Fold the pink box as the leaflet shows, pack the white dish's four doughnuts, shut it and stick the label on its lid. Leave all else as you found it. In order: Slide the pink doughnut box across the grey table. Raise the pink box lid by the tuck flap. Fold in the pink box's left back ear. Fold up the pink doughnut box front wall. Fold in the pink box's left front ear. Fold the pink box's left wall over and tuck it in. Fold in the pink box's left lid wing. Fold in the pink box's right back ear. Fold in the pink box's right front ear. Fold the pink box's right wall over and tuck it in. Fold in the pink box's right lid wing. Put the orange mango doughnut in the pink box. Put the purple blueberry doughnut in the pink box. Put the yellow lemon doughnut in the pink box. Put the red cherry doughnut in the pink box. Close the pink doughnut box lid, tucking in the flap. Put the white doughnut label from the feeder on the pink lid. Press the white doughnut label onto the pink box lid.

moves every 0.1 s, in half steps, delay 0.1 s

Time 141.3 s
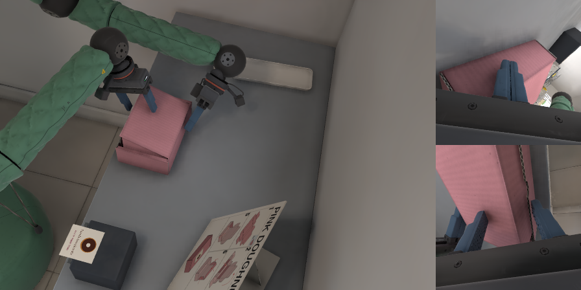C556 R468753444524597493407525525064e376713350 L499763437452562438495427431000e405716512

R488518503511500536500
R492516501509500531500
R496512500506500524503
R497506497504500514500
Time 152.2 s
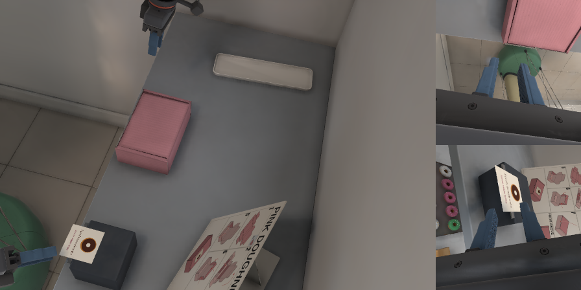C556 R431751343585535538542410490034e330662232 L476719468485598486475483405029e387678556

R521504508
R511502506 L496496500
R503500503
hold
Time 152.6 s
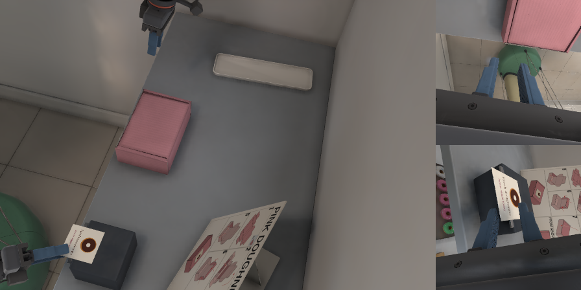C556 R436753345586534538541409490030e333664235 L476719468485598486475483405029e387678556

R497496499500500500470
hold
hold
hold
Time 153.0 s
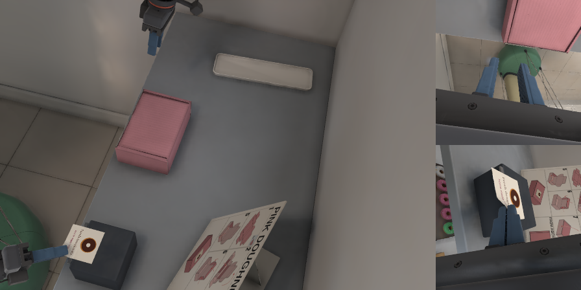C556 R436753345586534538541409490000e333664235 L476719468485598486475483405029e387678556

R497498499498500501500
R497496499492500501500e529480503
R498496501484500503500e545468504
R498492501478500505500
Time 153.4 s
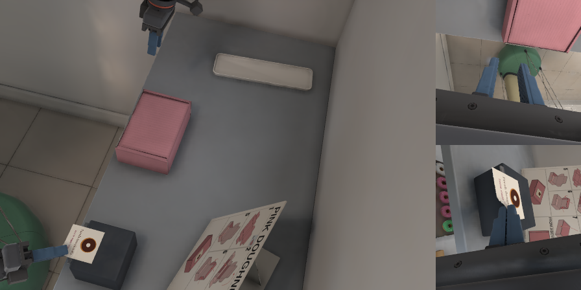C556 R436753345585538536542409495000e338660235 L476719468485598486475483405029e387678556

R499490503478498505500
R498488501480498504500
R498484501485500505500e526480504
R498478501e504494498
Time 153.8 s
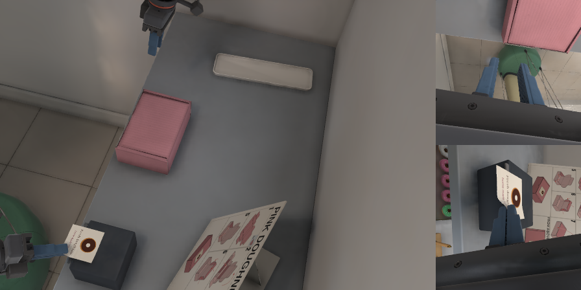C556 R436752345583546530546412508000e346654236 L476719468485598486475483405029e387678556

R498472501500500500500e493498494
R496476500e491498495
Re496504500
hold
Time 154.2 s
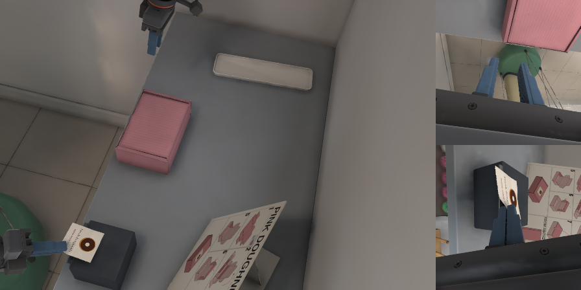C556 R436749345583548529548413509000e345652235 L475719468486598486475483405029e387678556

R498498501
R498492501
R498472501507500501500
R499450503517500504500
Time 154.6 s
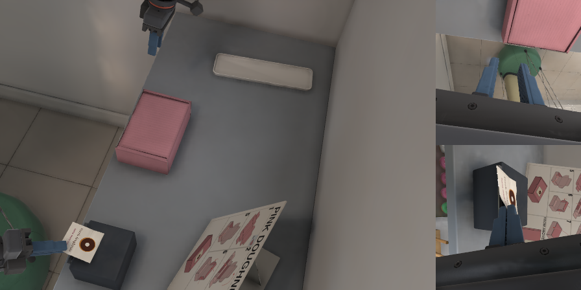C556 R436748345583548529547412509000e345653235 L476719468485598486475483405029e387678556

R505430517522502506500e502472490
R515422539520502507500e527468501
R530432563515500504500e560474522
R535452581509500505500
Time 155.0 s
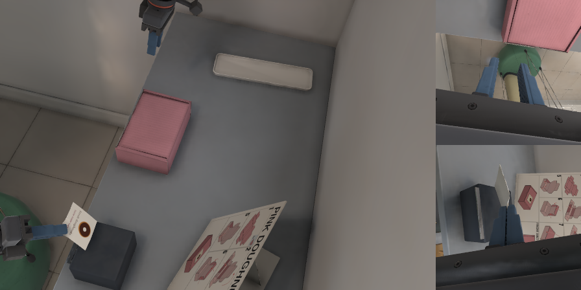C556 R439733351581547535551414496000e345647233 L475719468486598486475483405029e387678556

R540468592504502505500
R540480592504502505500e588504562
R539496594504502505500e585514570
R539508594504500505500e581522576
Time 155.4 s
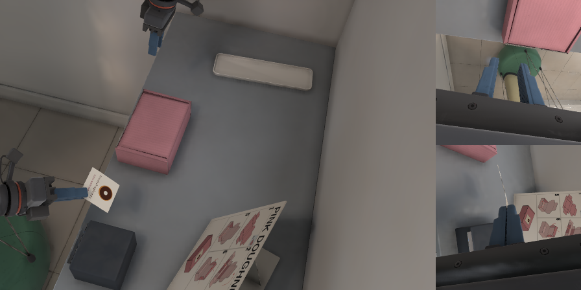C556 R448728370580548536554416492000e362646243 L476720468485598486475483405029e387678556

R539516594504500505500e574530581
R537518591504502505500e567532580 L498494494500500500497
R538518593504502505500e564532583 L505484481505500502500e558452508
R537520591504502505500e559530586 L513474464512502503491e593428508
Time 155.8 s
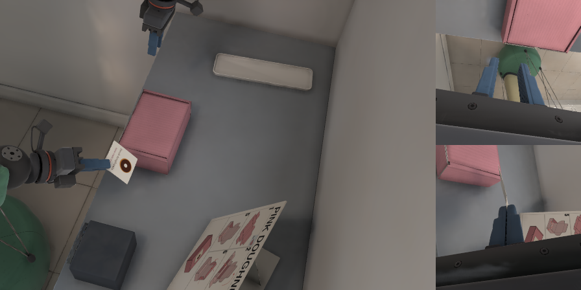C556 R457732390578550537557419489000e377652259 L476719467485598486475483405026e387678556

R533516575e548522575 L520468456514502503500e602434493
R523514558503500503500e536518558 L519472453512502503500e598440486
R520508552503500503500e532516554 L516468452512502503500e604426483
R519508553e531516556 L512478453512500503496e590452472
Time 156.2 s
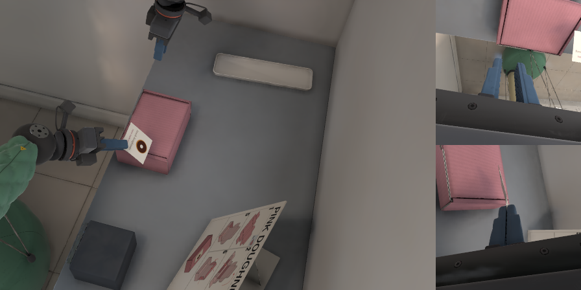C556 R465737407577551538560421486000e387658276 L481713457482598498474493404020e411659556

R520508557503500501500e531516561 L512496453510500502500e558524449
R521510558503502503500e529516562 L513510449508500503500e534586427
R522510556503502503500e527514562 L511524445507502501500e534576428
R521510554503500503500 L508550442e546528445
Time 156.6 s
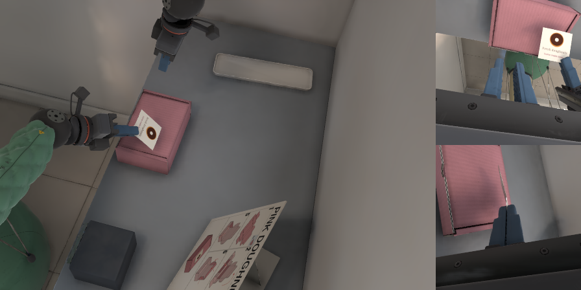C556 R469739418576552538561422484000e392660285 L484714447480598504474498403016e419664549

R516508543 L505566446502500499500e546504460
R507502521 L501562458e528520464
L498540470e510532467
L495518485
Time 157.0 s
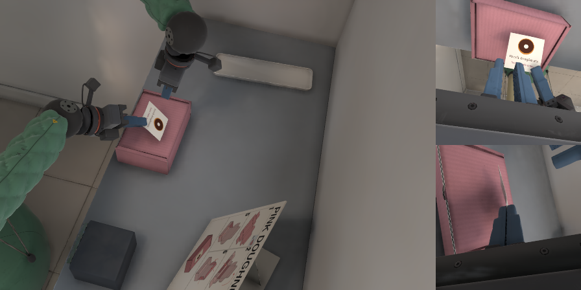C556 R472741425576552539562423483000e395662293 L486728437480598506473500404016e426670539

R496496500
hold
hold
hold
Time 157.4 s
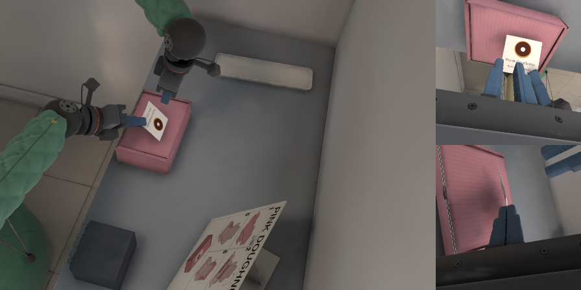C556 R472741426576552539562423483000e395662294 L485729436480598506473500404016e426670538

hold
R498498496 L500496500
hold
hold
